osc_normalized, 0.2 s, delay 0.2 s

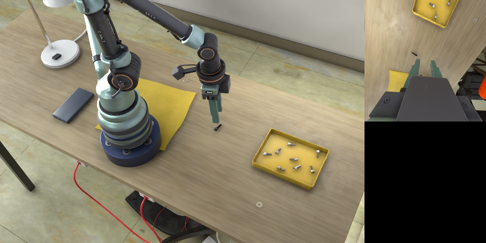R 243 -78 131, 4 -1 -100, -47 -88 -1, 28. Camera 76 -762 980, 7 63 -78, 97 -24 -11

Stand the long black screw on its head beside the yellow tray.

[0.043, 0.122, -0.151, -0.006, 0.007, 0.566, 0.30]
